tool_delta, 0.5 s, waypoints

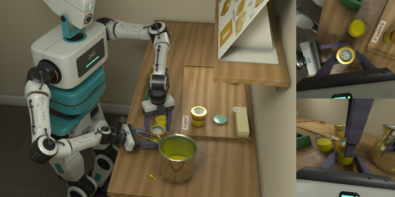R 32 1268 1335, 90 34 27, 29 0 -96, 65. L 30 1215 1334, 0 100 1, 93 0 36, 84. Base. Camera 1290, -1 61 79, 100 1 0

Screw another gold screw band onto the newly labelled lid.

R500500500500500500489 L500500500500499499477 B500500500
